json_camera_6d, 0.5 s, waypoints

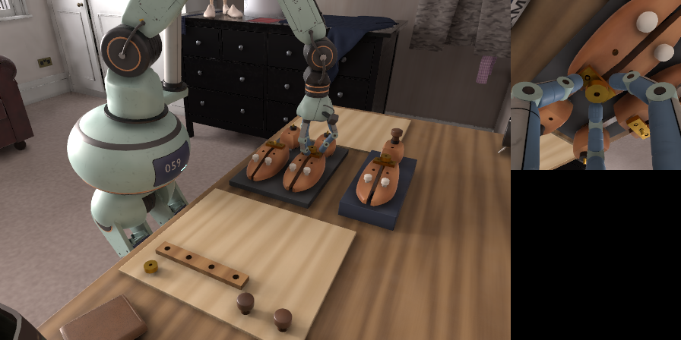R 156 -63 1016, 1 87 50, -98 -8 15, 35, tips 0 -25 146, 23 13 147, -23 13 147. Base. Camera 538, 0 -87 -49
{"arm": {"position": [0.156, -0.063, 1.016], "rotation": [-0.174, 0.492, -0.853, -0.985, -0.081, 0.154], "gripper": 0.035, "thumb": [0.000, -0.025, 0.146], "index": [0.023, 0.013, 0.147], "middle": [-0.023, 0.013, 0.147]}, "base": [0.000, 0.000, 0.000]}

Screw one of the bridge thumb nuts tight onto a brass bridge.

{"arm": {"position": [0.156, -0.063, 1.016], "rotation": [-0.178, 0.492, -0.852, -0.984, -0.083, 0.157], "gripper": 0.008, "thumb": [0.000, -0.014, 0.145], "index": [0.011, 0.007, 0.144], "middle": [-0.012, 0.007, 0.144]}, "base": [0.000, 0.000, 0.000]}
